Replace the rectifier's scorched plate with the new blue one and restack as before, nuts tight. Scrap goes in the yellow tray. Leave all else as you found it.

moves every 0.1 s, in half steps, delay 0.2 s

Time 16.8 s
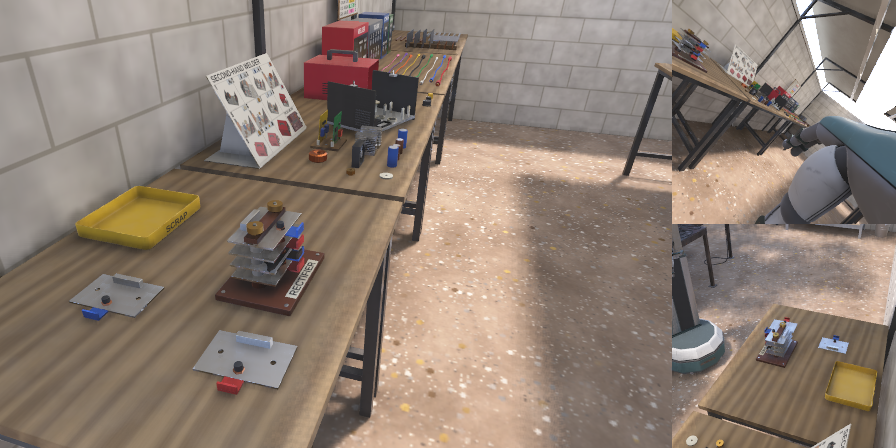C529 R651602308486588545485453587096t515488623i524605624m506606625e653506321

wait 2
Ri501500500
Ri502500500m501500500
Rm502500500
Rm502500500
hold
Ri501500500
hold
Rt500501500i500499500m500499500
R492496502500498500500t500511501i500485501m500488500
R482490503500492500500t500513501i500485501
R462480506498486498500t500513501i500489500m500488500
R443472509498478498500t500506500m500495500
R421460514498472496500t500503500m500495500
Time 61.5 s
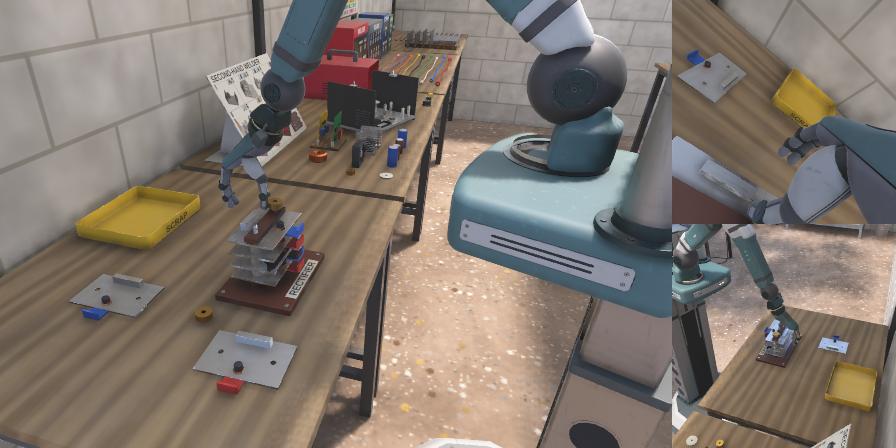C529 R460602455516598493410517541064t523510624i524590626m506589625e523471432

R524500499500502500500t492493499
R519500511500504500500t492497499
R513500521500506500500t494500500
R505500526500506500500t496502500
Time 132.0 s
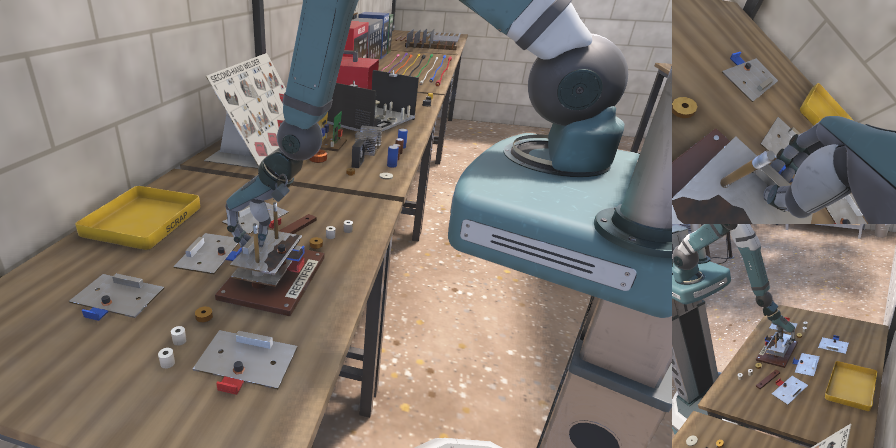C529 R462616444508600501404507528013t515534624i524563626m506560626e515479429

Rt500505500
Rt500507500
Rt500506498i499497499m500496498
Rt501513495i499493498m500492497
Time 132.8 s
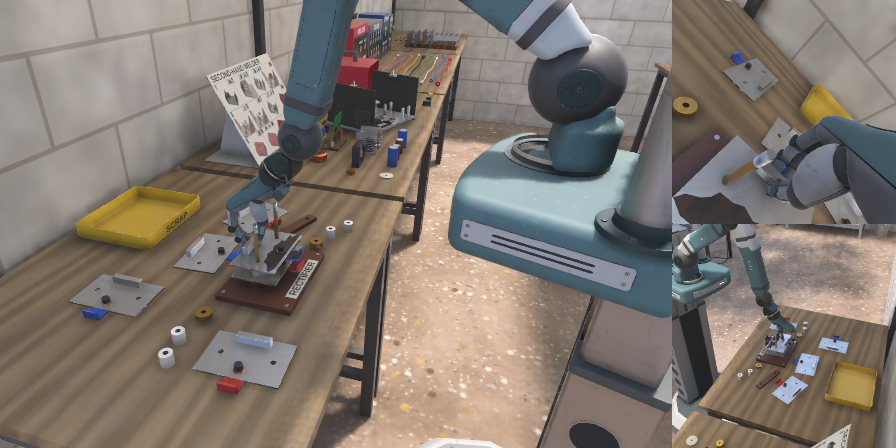C529 R462617443508600501404507528007t515539624i523561625m506561625e515479429

R500458502
R500444502t502522490
R500438500
R500436500
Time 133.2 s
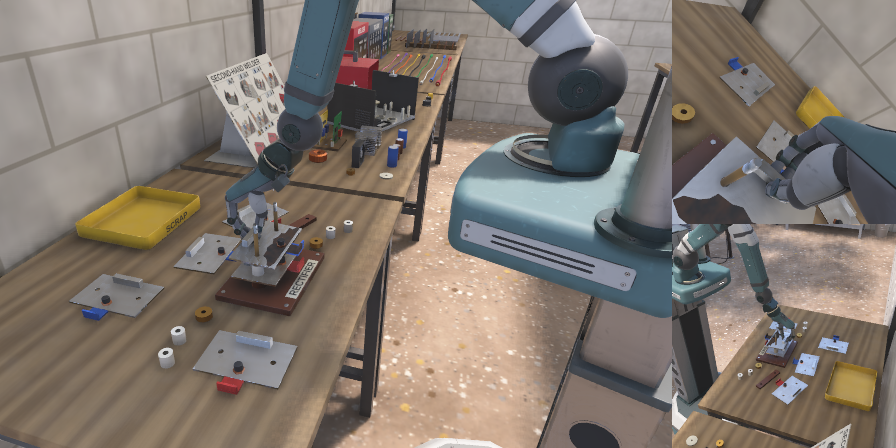C529 R463611443508600501404507528007t516538625i523560625m506560625e518476428

R500436502
R500438502
R494438504
R488442507
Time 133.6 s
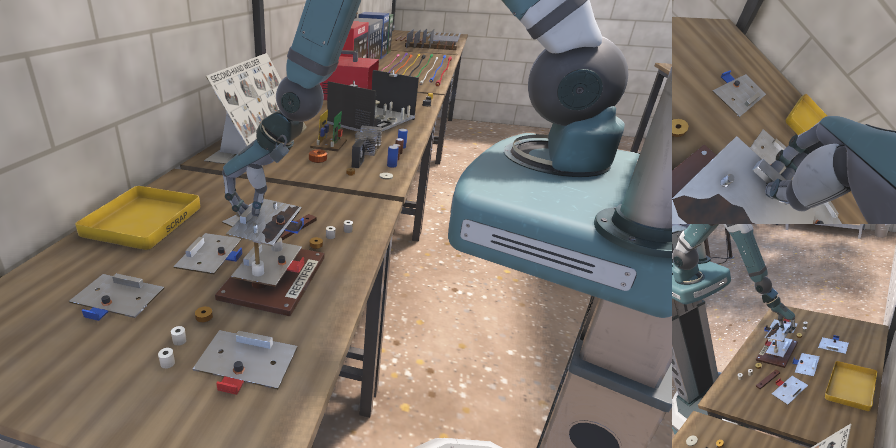C529 R463598443508600501404507528007t515538625i523560625m506560625e526467425

R465458522500502500500i499493497m500491496
R444482533500504500500
R424506544500504500500
R413520550500504500500
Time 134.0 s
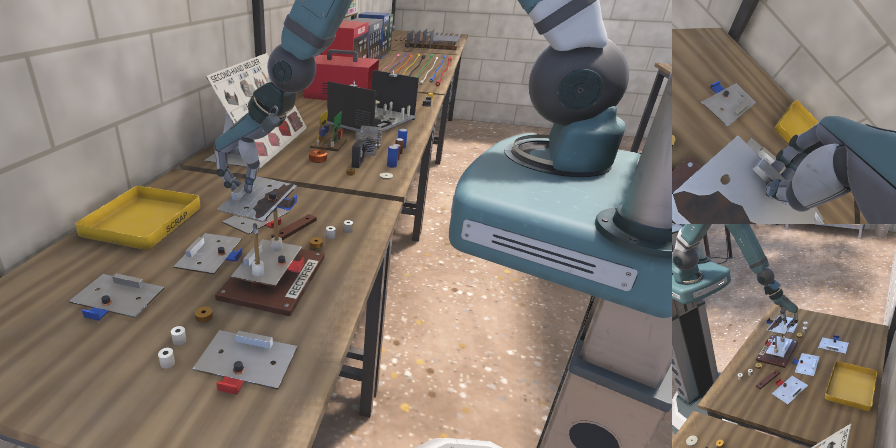C529 R458588446508600501404507529007t516538624i523560625m506559625e532462423

R411534554500504500500
R413544554
R413552552500502500500
R413554552500502502500
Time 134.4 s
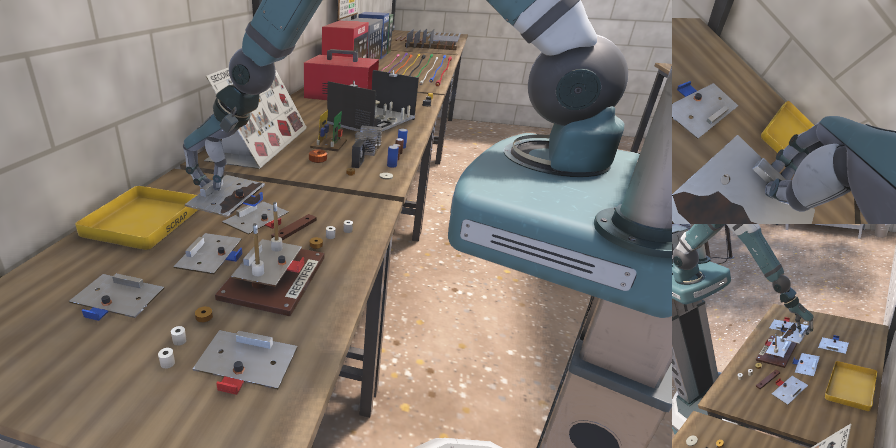C529 R440593456508600501405508531007t516538624i524560624m507560625e522471428

R415552552500504502500
R415552552
R422550546
R432548541502502502500
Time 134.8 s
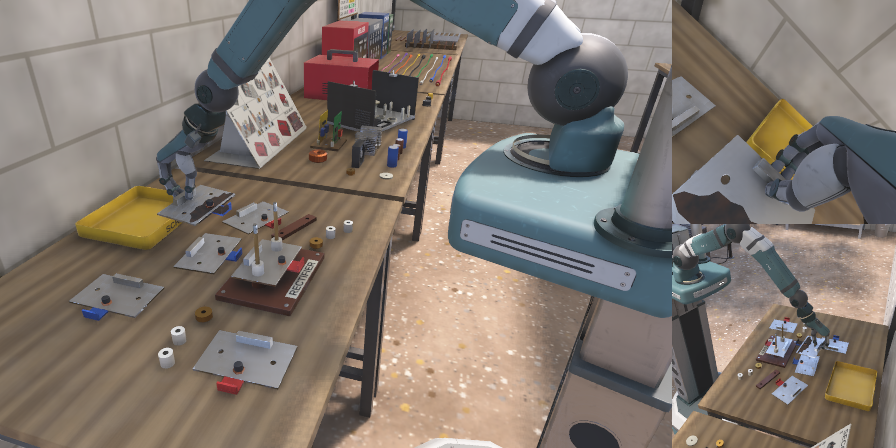C529 R423604467509600500406508533007t516538624i524560624m507560625e510489435

R455542528
R477536515
R492522506
R498508502
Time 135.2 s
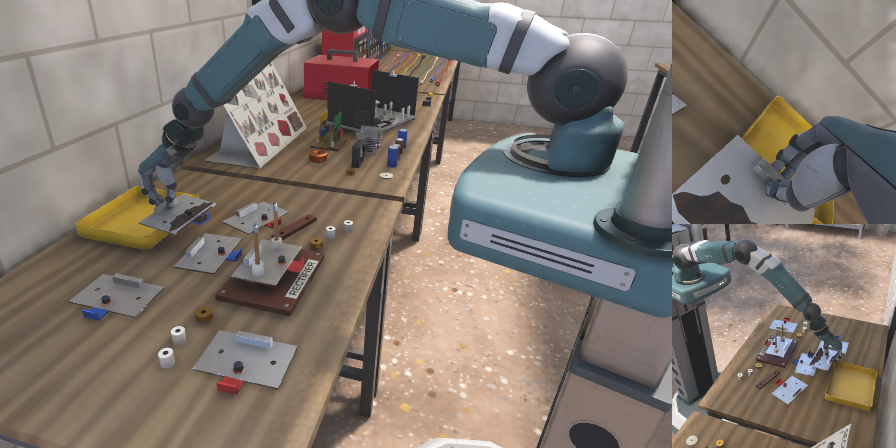C529 R410614474508600500406508534007t516538624i524560624m507560625e503510439

hold
hold
B502500500
B511500500
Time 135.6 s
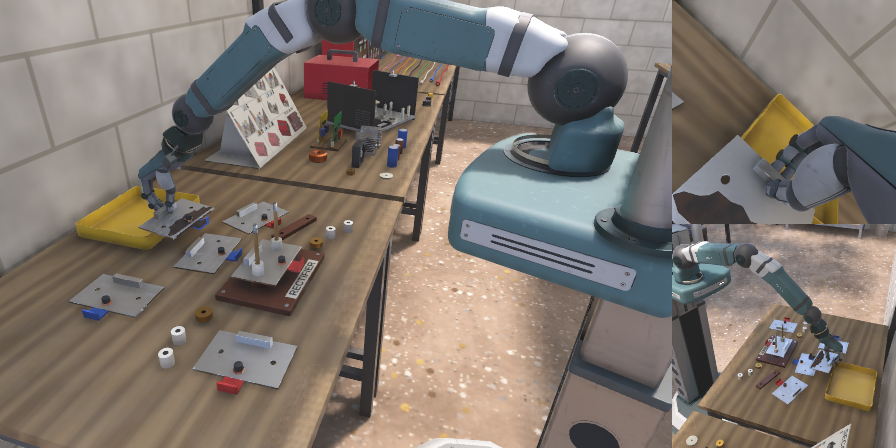C529 R410616475508600501406507534007t516538624i524560624m507560625e502513439

B526500500
B541500500
B552500500
B558500500
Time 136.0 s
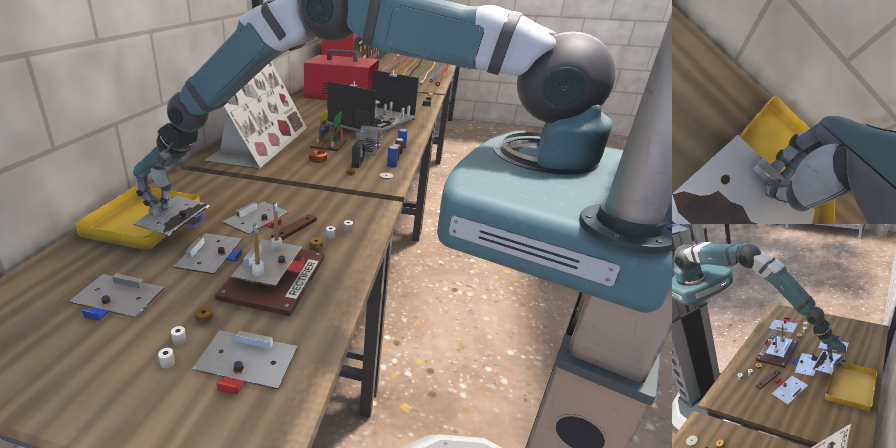C529 R405615478507600501406506534007t516538624i524560624m507560625e498513441

B557500500
B551500500
B539500500
B524500500
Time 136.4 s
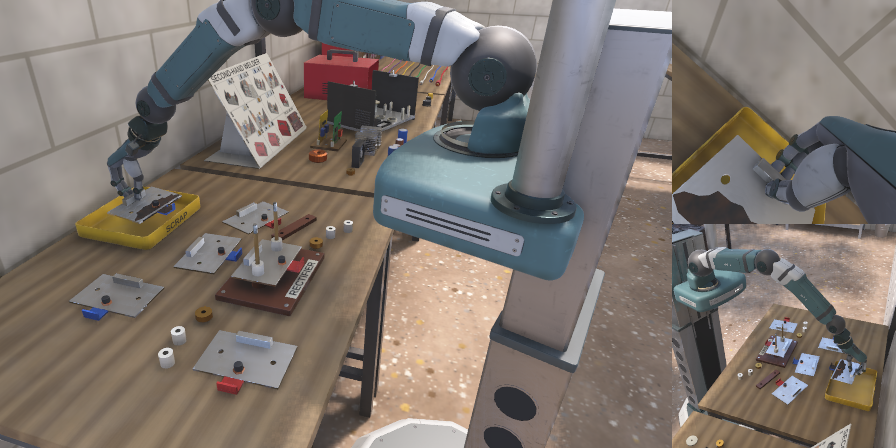C529 R385616491508600501406507534007t516538624i524560624m507560625e480513454

R504496496500500500500
Rt500523490i499493498
hold
hold
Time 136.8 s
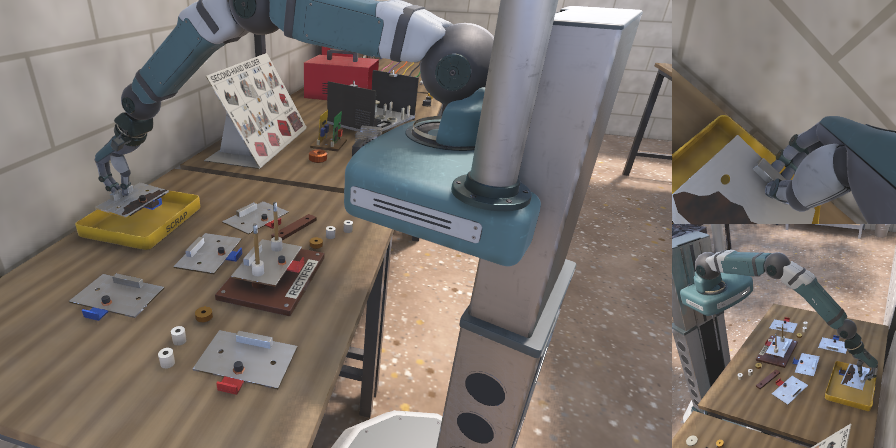C529 R378616496508600501406507534007t516538624i524560624m507560625e470513460

hold
R498508502
R498518502
R496538502
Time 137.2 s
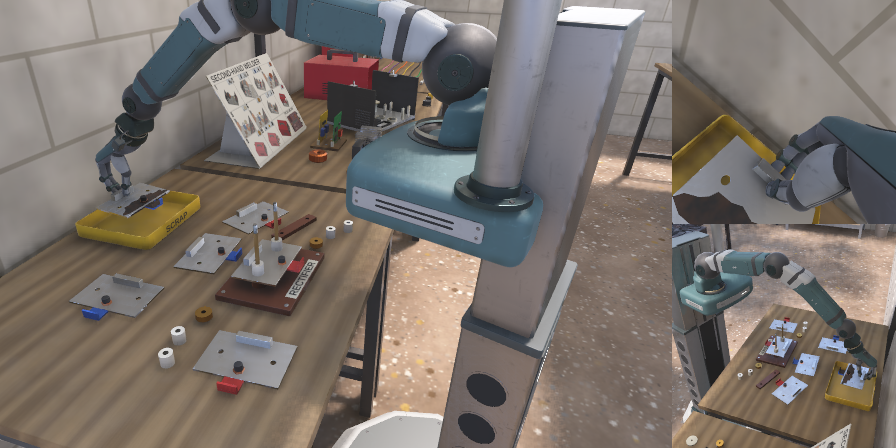C529 R378616496508600501406507534007t515538624i524560625m507560625e470513460

R496550504
R498550502
R500542502
R500530500
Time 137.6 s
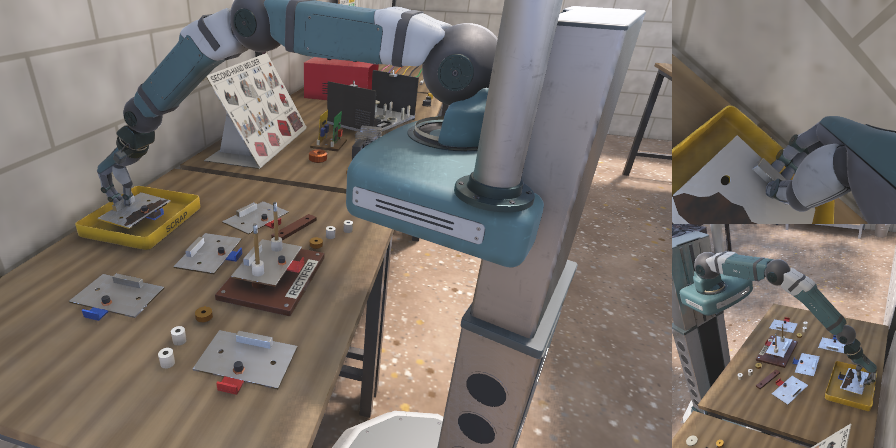C529 R377625496508600501406507534007t515538624i524560625m507560625e469520461

R500522500
hold
hold
R502500500
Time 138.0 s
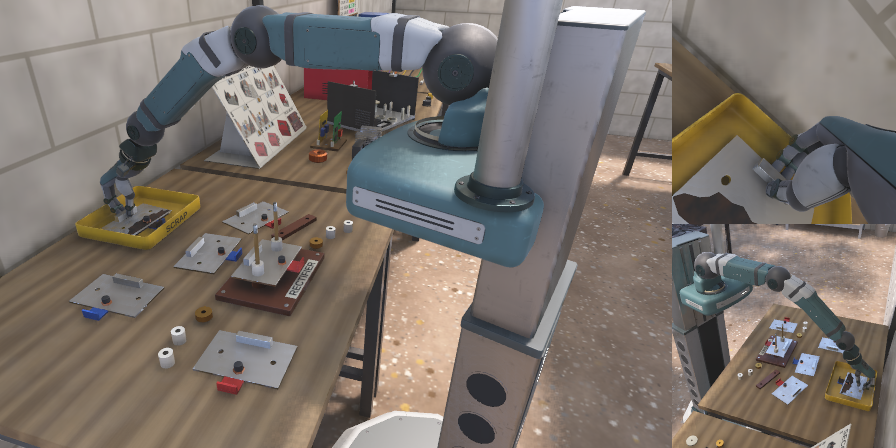C529 R377631496508600501406507534007t515539624i524560625m507560625e469527461

R502500500
Rt501517494i499495499m499491497
R500500500t500506499i500498500m500497499
Rt500499500i500501500m500501500
Rt500497500i500503500m500503500
Rt500495499i500505499m500505499
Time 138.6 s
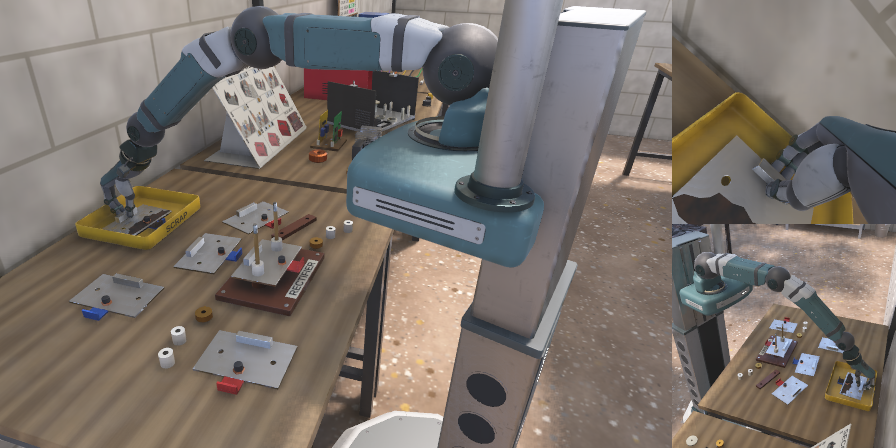C529 R377631496508600501406507534008t515538625i524561625m507561626e469527461

Rt500480499i501518500m500517499
Rt500470500i500531500m500526500
Rt500471500m500524500
Ri499512500m499518500
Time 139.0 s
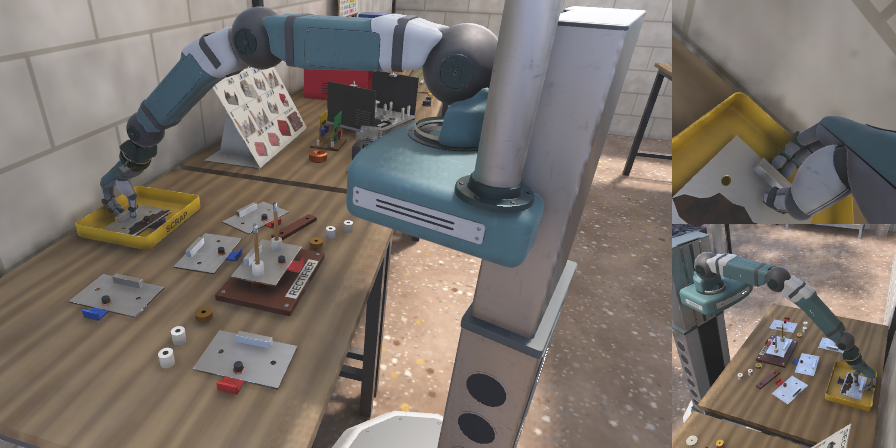C529 R377631496508600501406507534033t515525624i524574625m507573625e469527461

Rm499513499
Rm499510499
Rt500497500m500509499
R498496500m500507500
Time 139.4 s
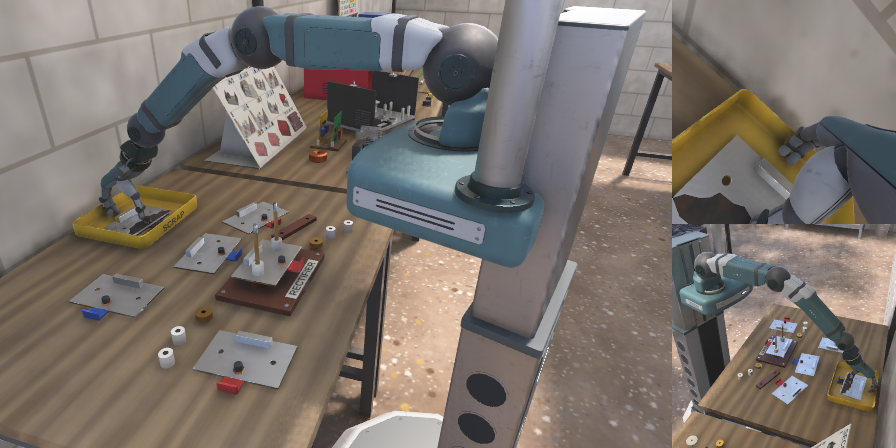C529 R377631496508600501406507534073t515503624i523592625m506590625e469527461

R500484500
R500468500m500503500
R500448500t500501500m501500500
R500438500m500496500
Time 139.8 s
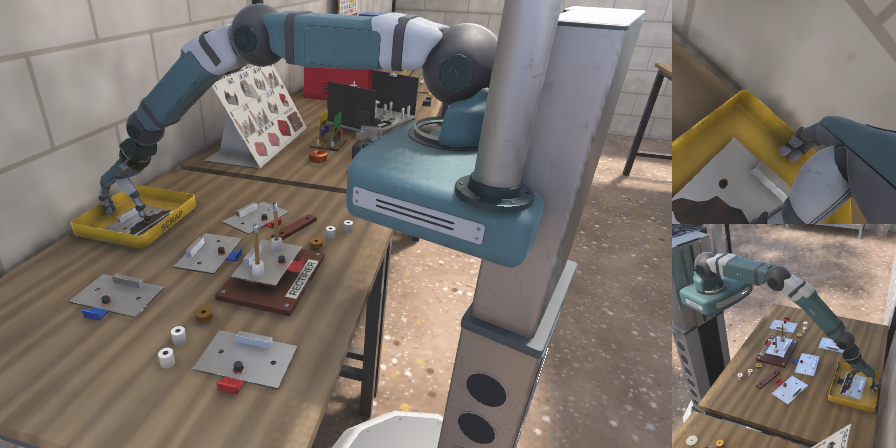C529 R377629496508600501406507534079t515501624i523592625m506597625e469526461

R500442500m500495500
R500458500m500495500
R500480500
R500492500
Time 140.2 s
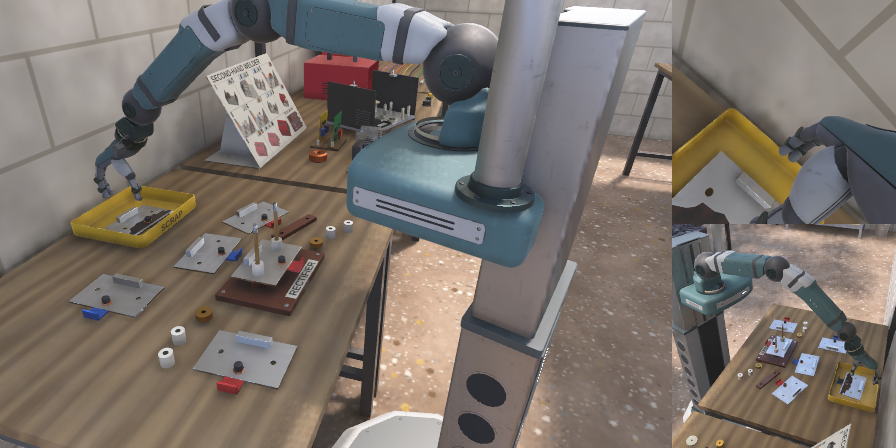C529 R377618496508600501406507534076t515502624i523592625m506594625e470517460

hold
hold
B499500500
B491500500
